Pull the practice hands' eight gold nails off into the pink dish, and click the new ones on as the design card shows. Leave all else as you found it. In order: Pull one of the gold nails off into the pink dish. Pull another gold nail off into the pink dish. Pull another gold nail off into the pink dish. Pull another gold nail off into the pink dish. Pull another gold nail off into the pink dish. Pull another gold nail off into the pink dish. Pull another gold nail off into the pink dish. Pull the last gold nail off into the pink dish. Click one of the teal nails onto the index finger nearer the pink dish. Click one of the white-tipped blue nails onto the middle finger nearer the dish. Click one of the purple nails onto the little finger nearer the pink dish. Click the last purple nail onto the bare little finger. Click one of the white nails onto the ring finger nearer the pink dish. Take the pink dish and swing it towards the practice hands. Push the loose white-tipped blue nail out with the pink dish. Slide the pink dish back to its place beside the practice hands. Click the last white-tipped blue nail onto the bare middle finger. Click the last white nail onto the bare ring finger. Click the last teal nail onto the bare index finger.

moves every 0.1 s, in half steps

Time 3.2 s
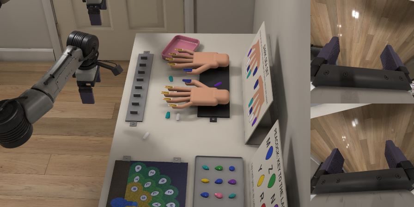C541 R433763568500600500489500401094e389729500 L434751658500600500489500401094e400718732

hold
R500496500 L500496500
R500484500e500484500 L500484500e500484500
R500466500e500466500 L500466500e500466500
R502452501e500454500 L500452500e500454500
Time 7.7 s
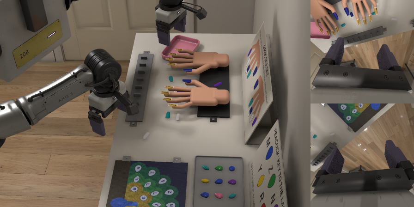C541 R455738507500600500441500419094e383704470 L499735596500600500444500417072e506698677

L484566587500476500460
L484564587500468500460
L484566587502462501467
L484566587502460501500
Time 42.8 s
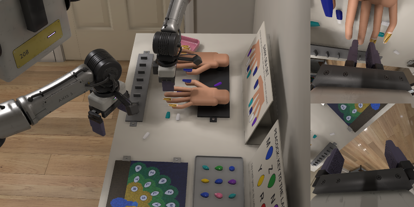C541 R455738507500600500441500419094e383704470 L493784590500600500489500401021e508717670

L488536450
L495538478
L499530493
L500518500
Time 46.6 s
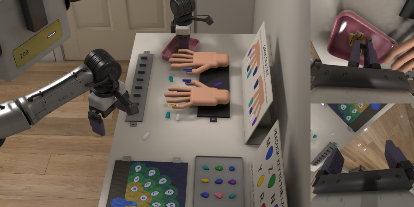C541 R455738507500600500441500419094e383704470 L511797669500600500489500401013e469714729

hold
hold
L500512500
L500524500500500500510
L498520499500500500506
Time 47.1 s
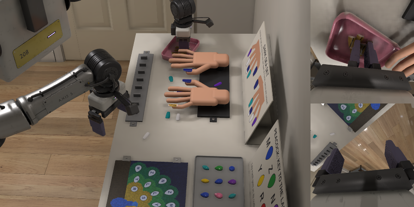C541 R455738507500600500441500419094e383704470 L511800669500600500489500401013e470714729

L498508499
hold
hold
hold
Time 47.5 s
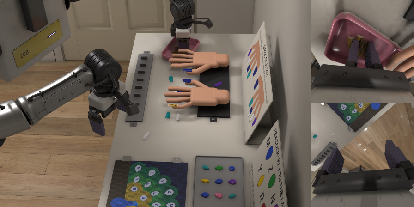C541 R455738507500600500441500419094e383704470 L510801669500600500489500401019e470714728

L501496498
L500476500
L501454498e479500512
L499428484e479502512
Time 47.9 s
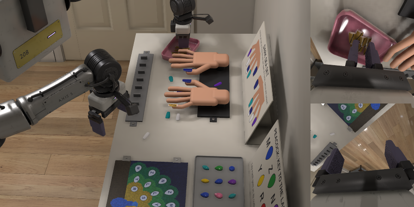C541 R455738507500600500441500419094e383704470 L511794669500600500489500401019e469714730

L495416463
L489436429
L485470400
L482492383
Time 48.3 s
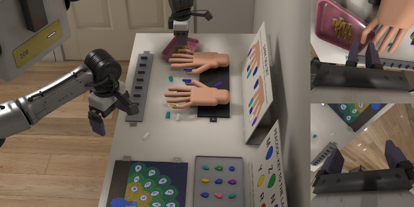C541 R455738507500600500441500419094e383704470 L508783653500600500489500401019e473714726

L483498381
L482500383
L483500384
L483500381e575502400
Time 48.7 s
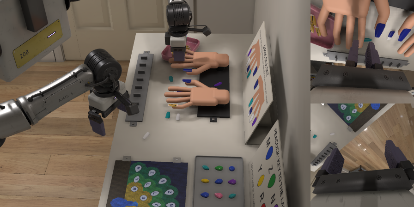C541 R455738507500600500441500419094e383704470 L505783629500600500489500401019e491715709

L483500381e569500395
L483500384e561498387
L483500384
L482500383
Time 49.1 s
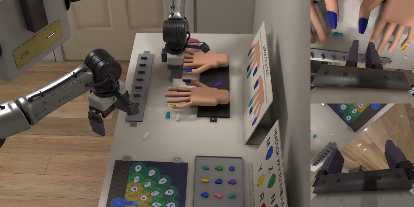C541 R455738507500600500441500419094e383704470 L501783604500600500489500401019e504715686

L482500383
L483504390
L485508400e517508398
L487522423e509508418
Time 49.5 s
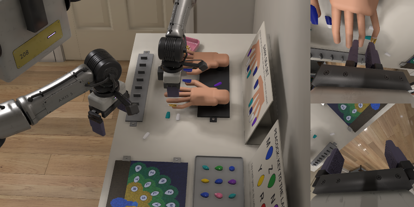C541 R455738507500600500441500419094e383704470 L498784582500600500489500401019e510717663

L493536448
L496540476
L498532495
L500518500
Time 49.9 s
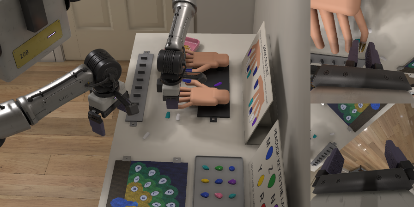C541 R455738507500600500441500419094e383704470 L497791578500600500489500401019e510721654

L502506501
hold
hold
L500500500500500500481
hold
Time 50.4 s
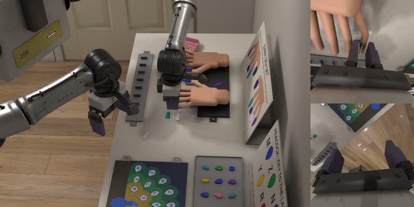C541 R455738507500600500441500419094e383704470 L497792577500600500489500401019e510721654

L500500500
hold
hold
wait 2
L500494500
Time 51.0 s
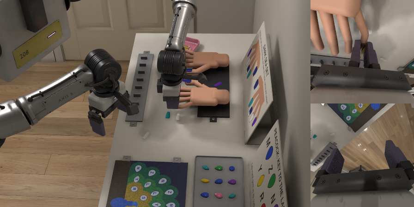C541 R455738507500600500441500419094e383704470 L497792578500600500489500401012e510721654

L499486502
L500470509
L502456523
L507462556
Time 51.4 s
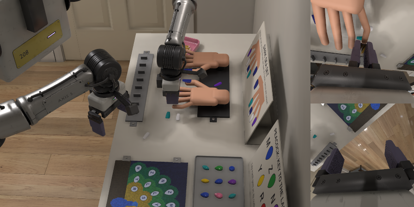C541 R455738507500600500441500419094e383704470 L497786580500600500489500401012e510718658

L511478589
L511494609e481488611
L510498611e474486612
L511500609
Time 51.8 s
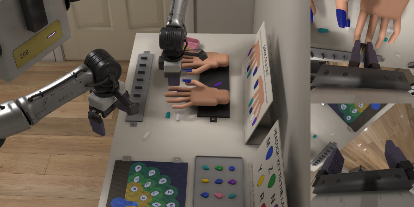C541 R455738507500600500441500419094e383704470 L499783600500600500489500401012e506715679

L512500607
L511502609
L511502609
L511500609
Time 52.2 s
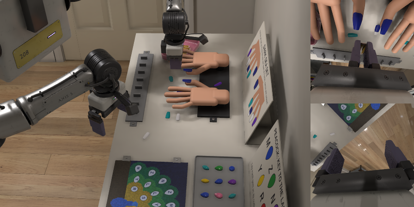C541 R455738507500600500441500419094e383704470 L502783622500600500489500401012e496715701

L511500609
L511500609
L511500609
L511500609
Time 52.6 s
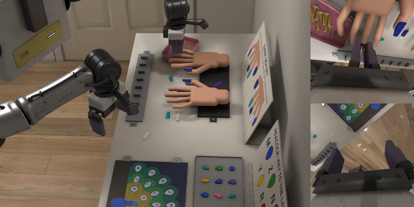C541 R455738507500600500441500419094e383704470 L504783645500600500489500401012e480715720

L511502609
L512510607
L511522600e429498544
L508544572e458502524
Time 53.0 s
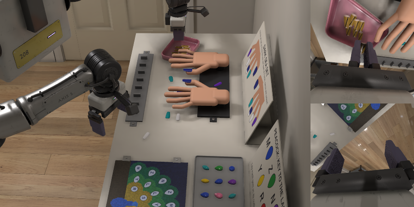C541 R455738507500600500441500419094e383704470 L506785667500600500489500401012e464713733

L505562542e491502505
L502558514e512500493
L501542503e512504493
L500520500
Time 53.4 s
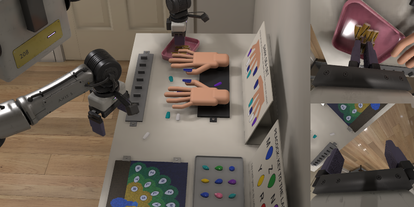C541 R455738507500600500441500419094e383704470 L507796673500600500489500401012e464714732

hold
L500500500
hold
L500502500
L500514500
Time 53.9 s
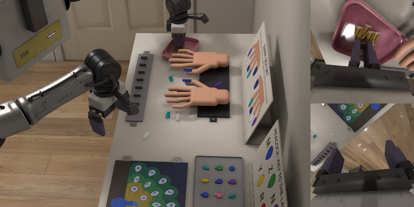C541 R455738507500600500441500419094e383704470 L507797673500600500489500401012e464714732

L500524500500500500511
L500520500
hold
L500500500
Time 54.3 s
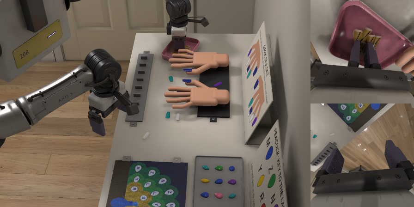C541 R455738507500600500441500419094e383704470 L507801673500600500489500401018e466714731

hold
hold
L500496500
L500480500
